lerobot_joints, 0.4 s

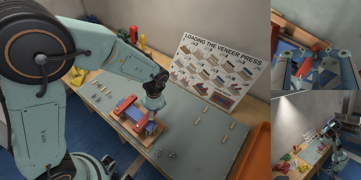R joints 12 11 121 2 40 79, 372 -84 131, 0 0 -100, -4 -100 0, 17, tips 0 -18 133, 15 8 133, -14 8 133. Torso joints 262. Base. Camera 91 -270 741, 43 43 -79, 64 -76 -7
{"j1.pos": 12.2, "j2.pos": 11.3, "j3.pos": 120.8, "j4.pos": 2.5, "j5.pos": 39.7, "j6.pos": 78.5, "grip.pos": 12, "thumb_x.pos": 0.0, "thumb_y.pos": -18.0, "thumb_z.pos": 133.0, "index_x.pos": 14.5, "index_y.pos": 7.5, "index_z.pos": 132.7, "middle_x.pos": -13.7, "middle_y.pos": 7.7, "middle_z.pos": 132.7, "t1.pos": 261.6, "forward.pos": 0.0, "left.pos": 0.0, "turn_left.pos": 0.0}

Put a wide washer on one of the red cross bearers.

{"j1.pos": 12.2, "j2.pos": 11.3, "j3.pos": 120.8, "j4.pos": 2.4, "j5.pos": 39.7, "j6.pos": 78.5, "grip.pos": 14, "thumb_x.pos": 0.0, "thumb_y.pos": -20.0, "thumb_z.pos": 133.0, "index_x.pos": 16.5, "index_y.pos": 8.6, "index_z.pos": 132.7, "middle_x.pos": -15.7, "middle_y.pos": 8.7, "middle_z.pos": 132.6, "t1.pos": 261.5, "forward.pos": -0.1, "left.pos": -0.1, "turn_left.pos": 0.0}
